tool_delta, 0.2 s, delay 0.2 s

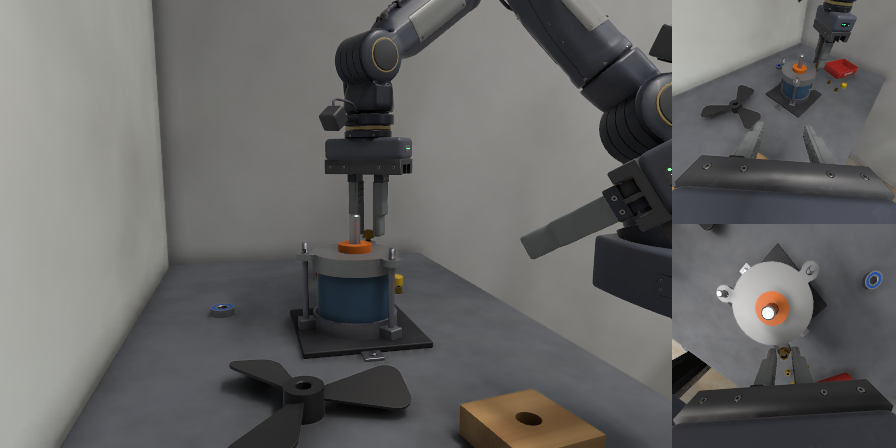R 44 109 674, 0 100 0, -89 1 46, 20. L 187 78 420, -64 53 55, 65 0 76, 56. Base. Camera 235, 0 15 99, 100 1 0

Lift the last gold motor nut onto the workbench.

R500500500500500474480 L500500500 B500500500
